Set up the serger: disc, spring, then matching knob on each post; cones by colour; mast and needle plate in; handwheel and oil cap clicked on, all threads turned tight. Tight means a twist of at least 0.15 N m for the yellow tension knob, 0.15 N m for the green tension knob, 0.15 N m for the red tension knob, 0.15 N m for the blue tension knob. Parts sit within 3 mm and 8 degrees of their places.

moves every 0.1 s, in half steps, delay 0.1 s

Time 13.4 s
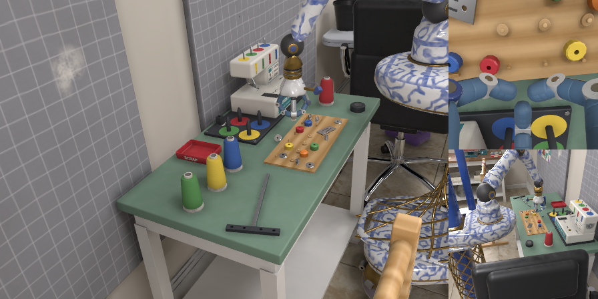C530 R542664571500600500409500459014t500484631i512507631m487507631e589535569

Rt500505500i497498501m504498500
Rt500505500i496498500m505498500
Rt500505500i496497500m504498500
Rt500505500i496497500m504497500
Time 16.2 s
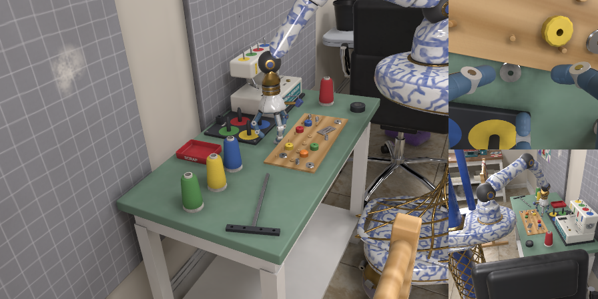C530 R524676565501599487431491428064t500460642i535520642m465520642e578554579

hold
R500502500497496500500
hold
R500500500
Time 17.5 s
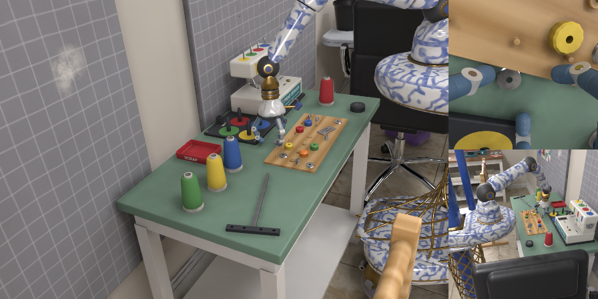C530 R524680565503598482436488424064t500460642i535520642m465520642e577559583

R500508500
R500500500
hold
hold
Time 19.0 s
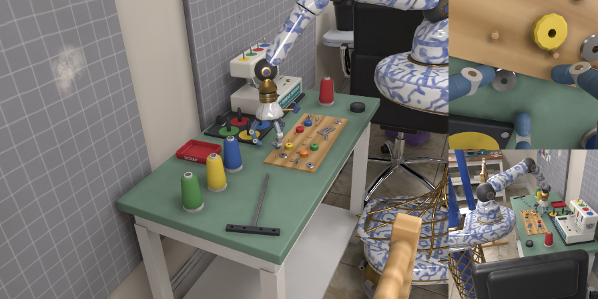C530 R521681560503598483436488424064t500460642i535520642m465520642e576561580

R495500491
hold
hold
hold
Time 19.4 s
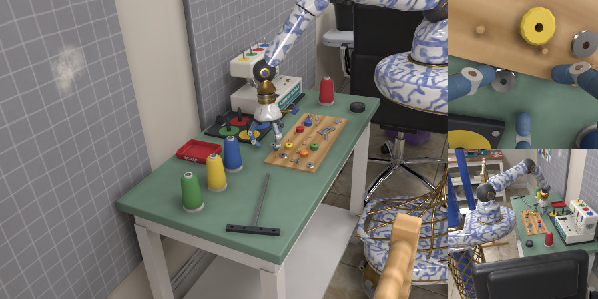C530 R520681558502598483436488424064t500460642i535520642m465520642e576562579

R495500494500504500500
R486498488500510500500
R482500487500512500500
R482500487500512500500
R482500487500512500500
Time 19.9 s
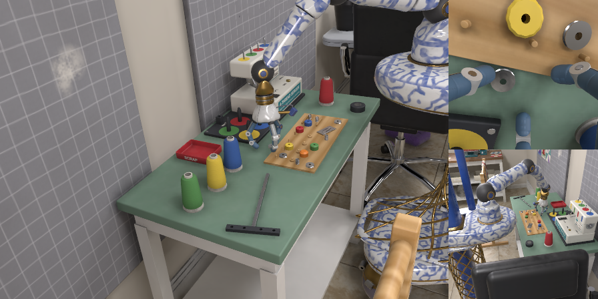C530 R518681557502598483432488428064t500460642i535520642m465520642e575564577

R481498488501512501500
R481500488501512501500
R482500487500512500500
R482498487499512501500
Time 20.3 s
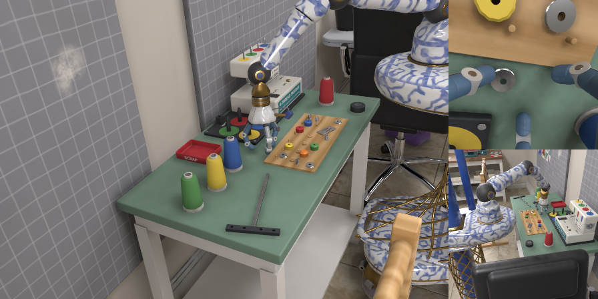C530 R514681554500599483426489434064t500460642i535520642m465520642e575567574

R482498487499512501500
R483500488500512500500
R485500490500512500500
R489494494
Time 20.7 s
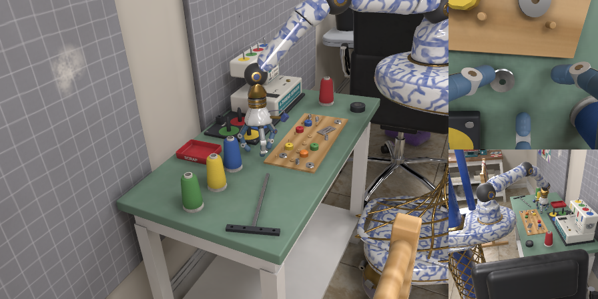C530 R510681551499598483420488440064t500460642i535520642m465520642e575570572

R497490500
R501480501
R501476501
R500482500
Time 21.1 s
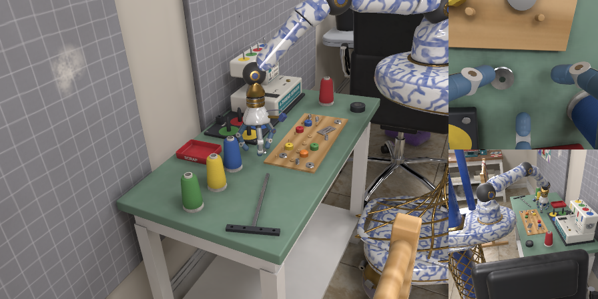C530 R509679551498598483419488443064t500460642i535520642m465520642e575569571

hold
hold
hold
R505500506504500499500t500504496i495498494m505497494
R511500509507502499500t500511491i490495491m510494491
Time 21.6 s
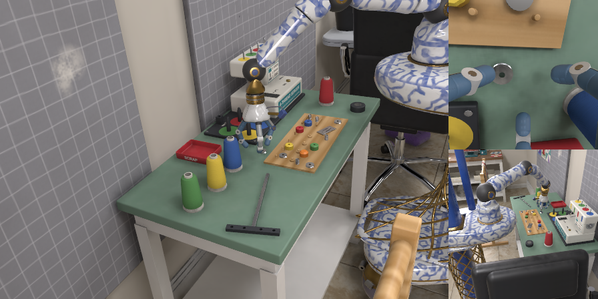C530 R509676551498598483419488443064t500460642i535520642m465520642e575567571

R512502510510502499500t500512491i490494492m510494492
R512504510510500499500i492495496m509495496
R511508509513500499500i499499498m502499498
R511510509514502498500i497498499m503498500
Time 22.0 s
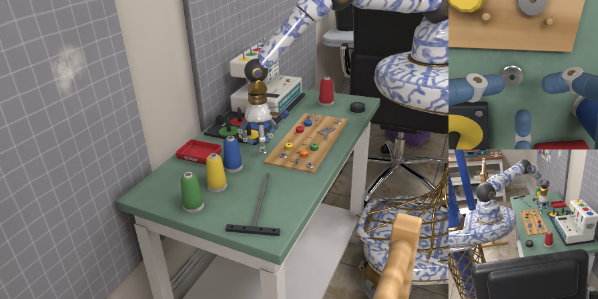C530 R511677553499599490418493443038t500473633i523513633m477513633e576565568

R510512505514502498500t500502500m502499500
R506514503513502499500t500494503i496498499m503498499
Rt500500499i494497498m505497498
R500502500504500499500t500502499i499500500m501500500
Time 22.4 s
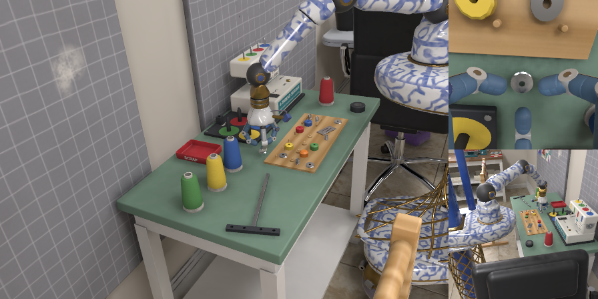C530 R513680554500600498417499444035t500473633i521512632m479512633e576567564

Rt500507497i498499499m503499499
R500500500t500503500i502501501m498501501
Ri502501501
Rt500500501
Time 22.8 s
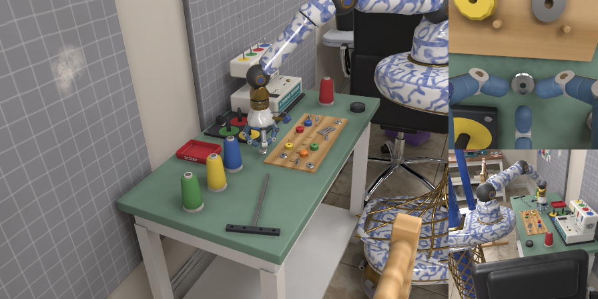C530 R513680554500600500417500444029t500476632i519511632m482511632e576567563

R500502500
R500512500
R500522500
R503524500
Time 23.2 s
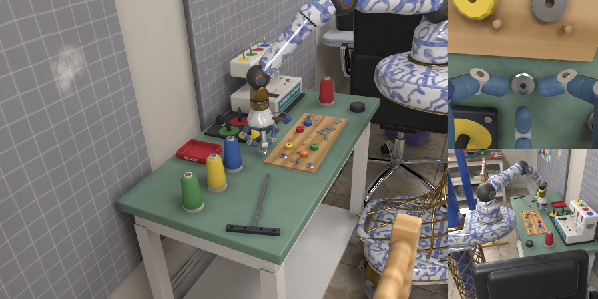C530 R513681554500600500417500444031t500476633i520512632m480512632e576568563

R500520500
R500512500
hold
hold
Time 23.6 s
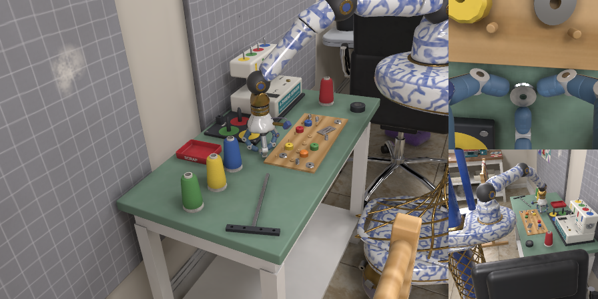C530 R513685554500600500417500444031t500476632i520512632m480511632e575572563

Rt500505500i496498500m504498500
hold
Rt500505500i496498500m504498500
Rt500503500i496498500m504498500
Rt500498500i500500501m501499500
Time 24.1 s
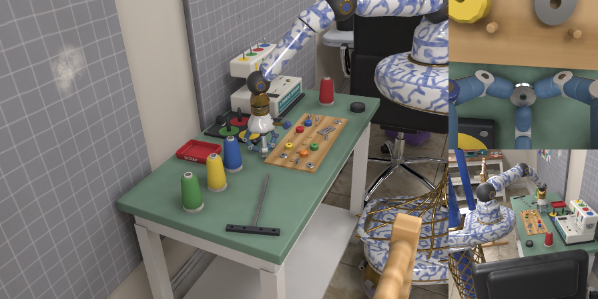C530 R513685554500600500417500444023t500481632i517510632m483510632e575572563

Rt500500499i498499499m502499499
Rt500501499i497498498m503498498
Rt500502499
R501492501t500503499m503498498
R500476500
R503458506
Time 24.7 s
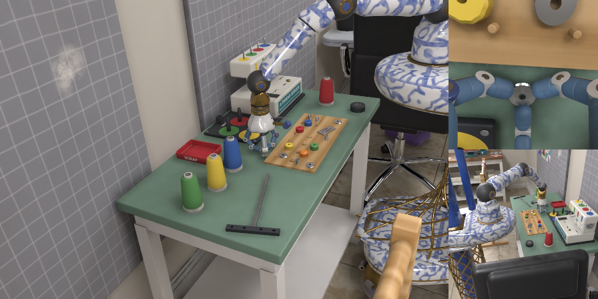C530 R513683554500600500417500444020t500482632i516509632m484509632e576570563

R512448516i497498499m503498499
R523440536
R532434555500502500500
R534430572
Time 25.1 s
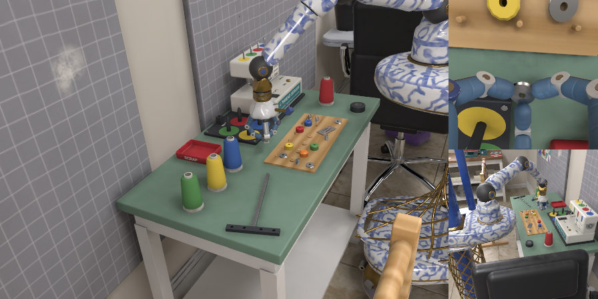C530 R516673559500600500417500444020t500482632i516509632m484508632e578560565

R536430582
R535432587500502497500
R532436590
R528438591501502499500
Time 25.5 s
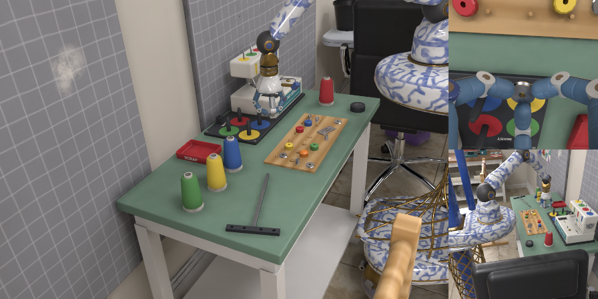C530 R524657579500600500417499445020t500482632i516509632m484508632e585540577

R525440594501504499500e531454539
R522440597
R520442597
R515444598500502500500
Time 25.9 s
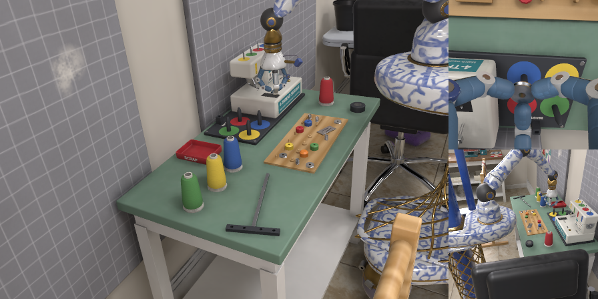C530 R529646596500600500416500446020t500482632i516509632m484508632e590533584

R512446598
R511448599501502499500
R509448601501504499500
R505450602
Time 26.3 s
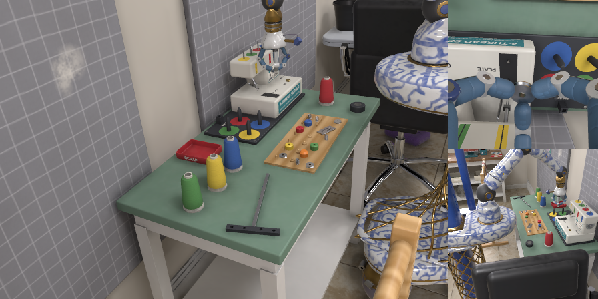C530 R532635617500600500415500447020t500482632i516509632m484508632e596528594

R501452603500502500500
R499454605500502500500
R498456603
R495458603500502500500
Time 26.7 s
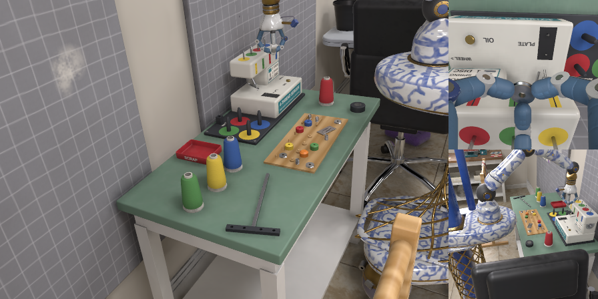C530 R532625638500600500414500449020t500482632i516509632m484508632e598529604

R492460606
R488464607501502499500
R485468607
R484478597501502501500
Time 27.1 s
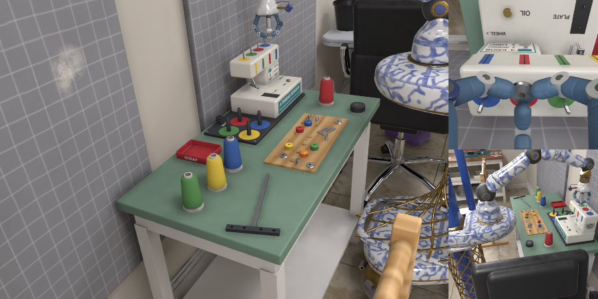C530 R531616660501600500413500450020t500482632i516509632m484508632e597537615

R483488584
R487502559
R492516532
R495518513
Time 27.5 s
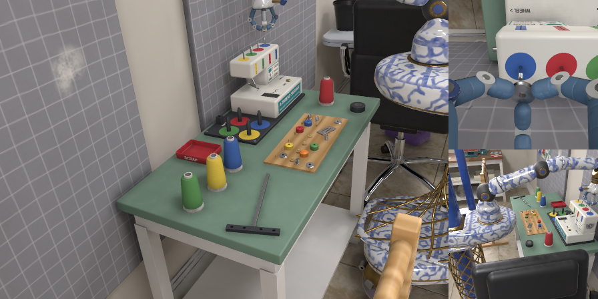C530 R528615676500600500413500451020t500482632i516509632m484508632e593556626

hold
hold
hold
Ri498497498m503498498
R499502499506500500500
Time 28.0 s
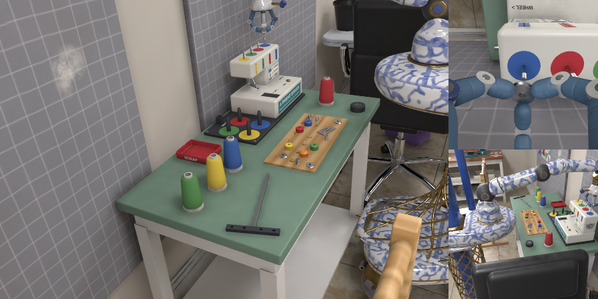C530 R528616677500600500413500451020t500482632i516509632m484508632e592560627

R503506497508500500500
R506508495511500500500
R506510495510500502500
R503510497508500500500
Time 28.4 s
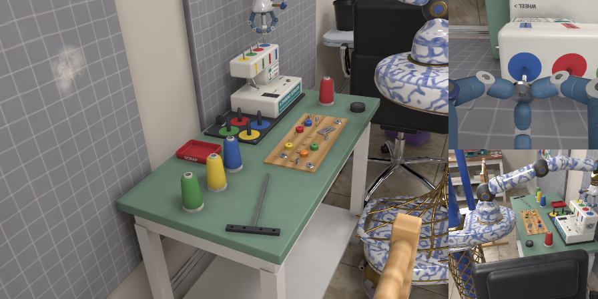C530 R528618677500600505413502451020t500481632i516508632m485508632e593552624

R503510497508500500500
R501510499
R500510500
R499510501
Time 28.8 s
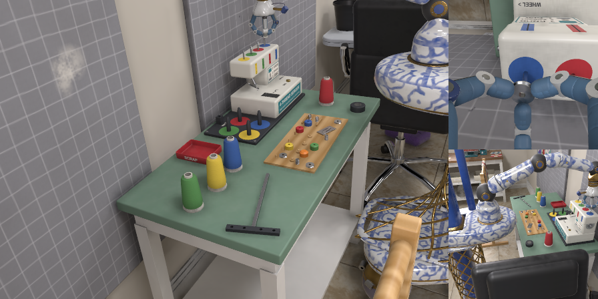C530 R529620676499599510413504451020t500481632i516508632m485508632e594547621

R500512500
R501512499
R500510500
R501512501
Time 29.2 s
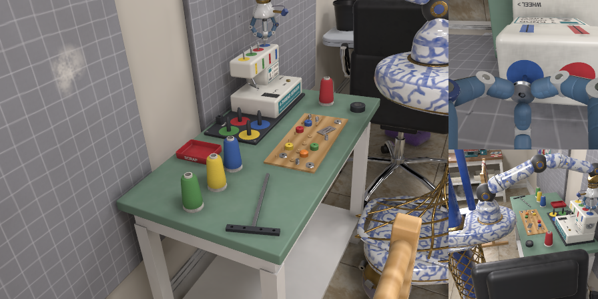C530 R528622676499599511413504451020t500481632i516508632m485508632e593548621

R501512501
R501510499
R501510499i497499499m502497498
R501510501
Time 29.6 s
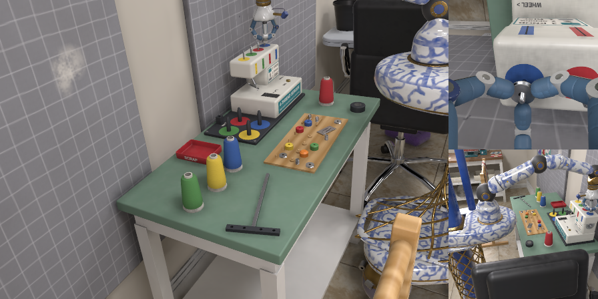C530 R528625676499599510413504451020t500481632i516508632m484508632e593549621

R501512501
R501510501t500501500i499499500m502498499
R501510499i499499499m502499499
R501510499
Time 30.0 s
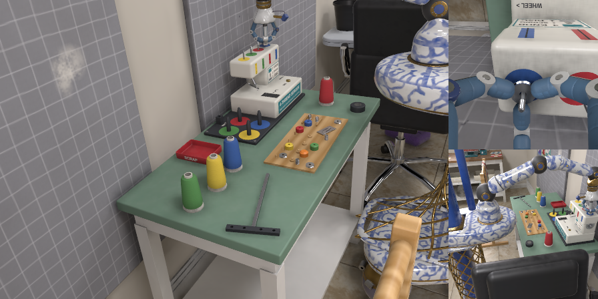C530 R528627676499599510413504451020t500482632i516508632m484507632e593549622

R500510500t500501499
R500508500
hold
hold
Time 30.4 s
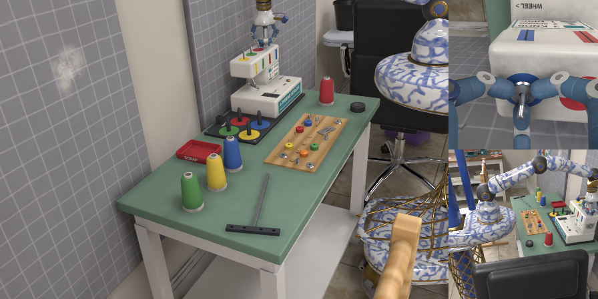C530 R529629676499599510413504451020t500482632i516508632m484507632e593550622

hold
Rt500501500i499500500m501500500
R500500500t500499500i501500500m499500500
Rt500498500i501501500m499501500
Rt500497500i502501500m498501500
R500498500t500497500i503502500m497502500
R500484500t500496500i504503500m496503500
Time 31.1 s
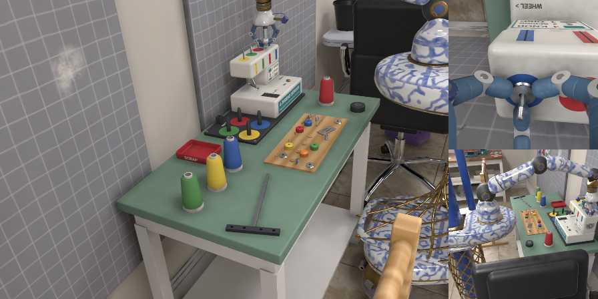C530 R528629676499599510413504451023t500479632i517509632m483508632e593550622

R500466500i503503501
R503442497i502502501m498503501
R504424493
R513410482499500499500t500499501
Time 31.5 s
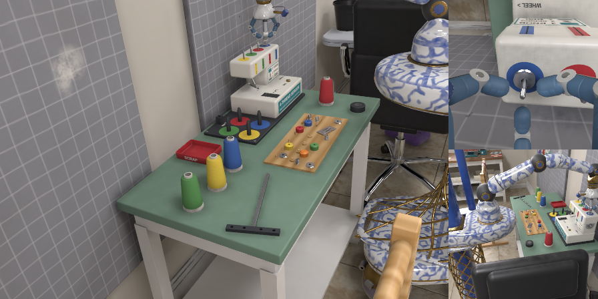C530 R529621676499599511413504451031t500476632i520512632m479511632e594548621

R522408468497500500500
R537424449e534416454
R548448431497502500500
R556478420496502498500
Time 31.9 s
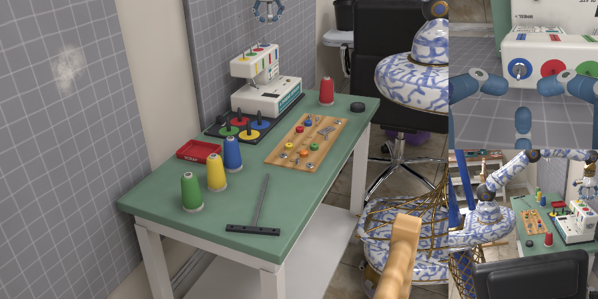C530 R535604668499600510413504451032t500475633i521512632m479512633e599534615

R561504416
R561526416
R558538416496500498500
R556548420
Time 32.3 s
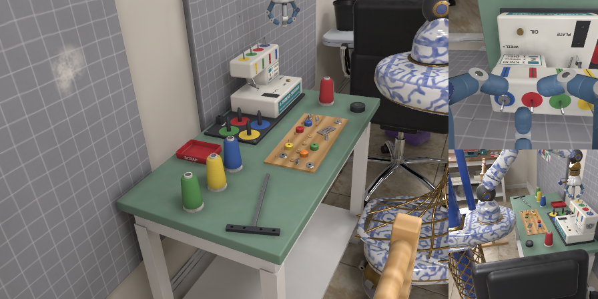C530 R547606650499600508413503451033t500475633i521512632m479512633e610518603

R553554422496500498500
R553558425496500498500
R552560427496500498500
R552564430496500498500
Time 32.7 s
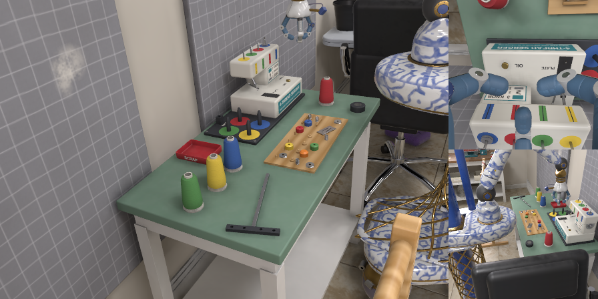C530 R558618634499600506413502451033t500475633i521512632m479512633e617512597

R549566429496500498500
R546568432496500498500
R547570434
R547572436496500498500
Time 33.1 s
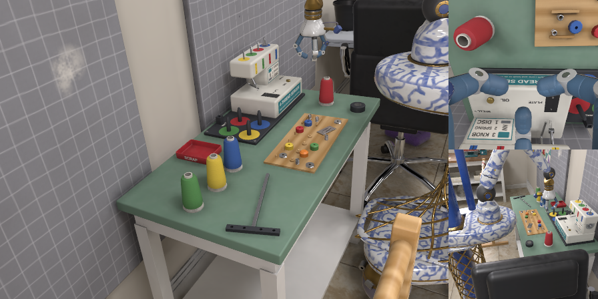C530 R568632619499600503413501451033t500475633i521512632m479512633e619510593

R546574435
R545576436
R543578438497500500500
R541580442
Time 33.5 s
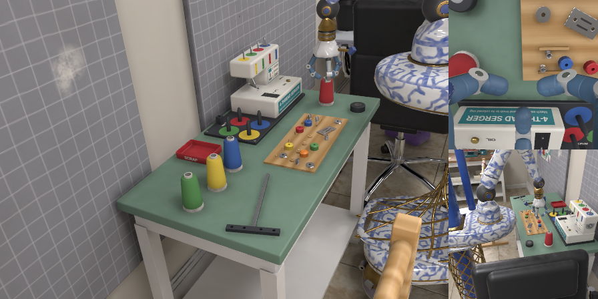C530 R577648605500600502413501451033t500475633i521512632m479512633e613513591

R538580447
R531576454497500500500
R525568465
R515554481
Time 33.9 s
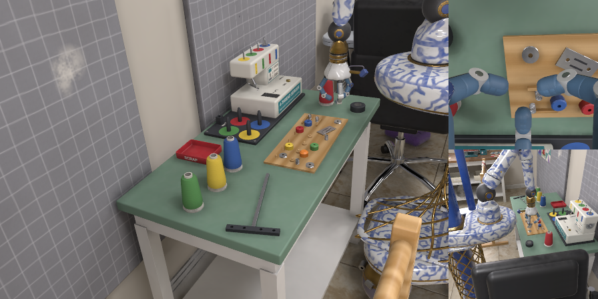C530 R584665595500600500413500451033t500475633i521512632m479512633e602521590

R504538493
R500520500
hold
hold
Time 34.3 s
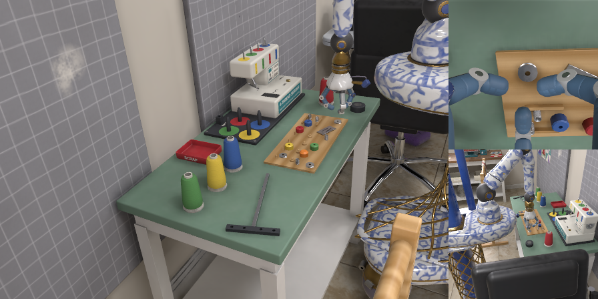C530 R585672593500600500413500451033t500475633i521512632m479512633e595528591

hold
R499508496
R499518493
R499528493
R499534496
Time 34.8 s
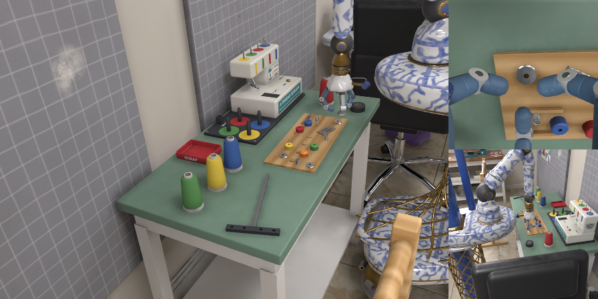C530 R585674592500600500413500451033t500475633i521512632m479512633e593530591

R499534499
R499532499
R501526499
R500518500
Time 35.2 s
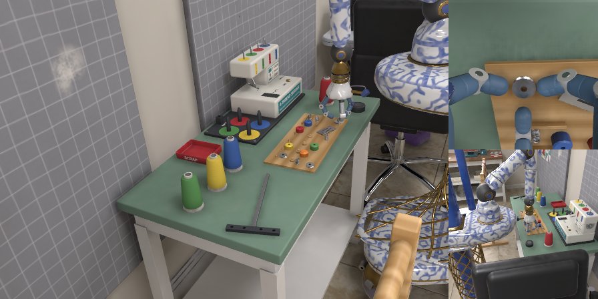C530 R585681592500600500413500451033t500475633i521512632m479512633e588537591

R500508500
hold
hold
R500500500
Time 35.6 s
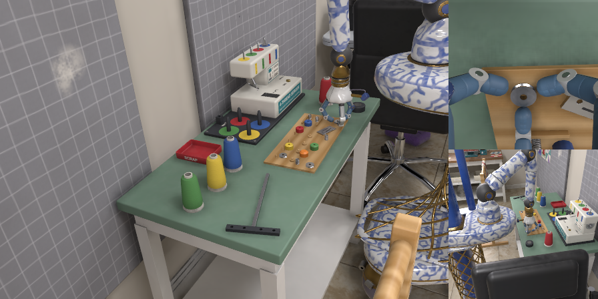C530 R585683592500600500413500451033t500475633i521512632m479512633e587539592

hold
hold
R500502500
hold
R500500500
Rt500501500
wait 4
Rt500502500i498499500m502499500
Rt500505500i496498500m504497500
hold
Rt500504500i496498500m504497500
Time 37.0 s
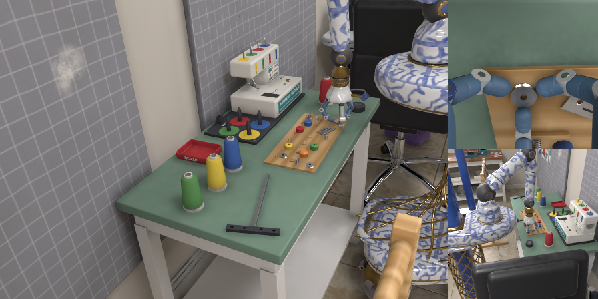C530 R585683592500600500413500451028t500478632i519511632m481511633e587539592

Rt500503500i496498500m504498500
Rt500501500i498499500m501500500
Rt500500499i498499498m503499498
Rt500501498i496498497m504498497
R500498500
R500484500i497498498
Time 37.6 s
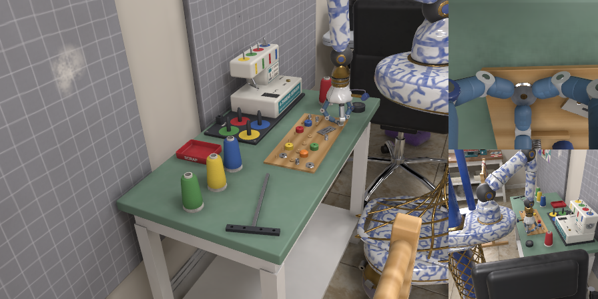C530 R585683592500600500413500451021t500481632i516509632m484509632e587539592

R500468500
R493448504m502499499
R483430511
R473416518
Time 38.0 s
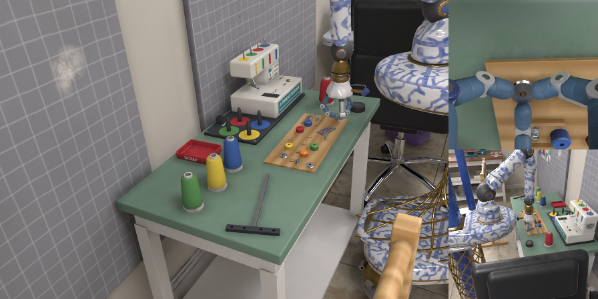C530 R585677592500600500413500451020t500481632i515509632m485508632e591533591

R464408523
R455404528
R452406531
R448408532500498500500
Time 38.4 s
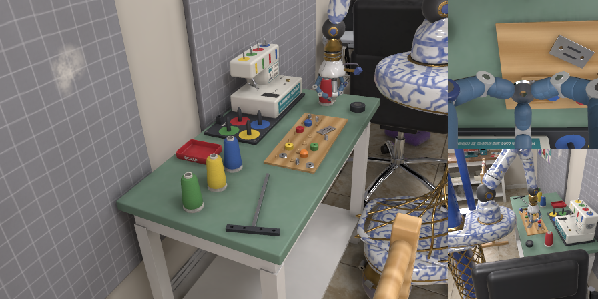C530 R578658596500600500413500451020t500481632i515509632m485508632e604519590

R445410535
R439414538
R435418539
R432422542m501498499
